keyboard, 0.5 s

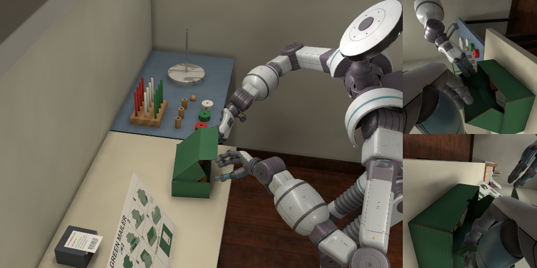R 49 1325 1722, -87 49 -9, 10 1 -99, 0, tips 21 49 152, 31 67 155, 6 69 152. L 115 1249 1440, -85 50 14, -16 0 -99, 65, tips 21 -15 153, 30 -100 155, 6 -101 154. Base. Camera 2243, 2 60 80, 100 -3 0

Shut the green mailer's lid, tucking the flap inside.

L> a10 r41 w21 q14 l8
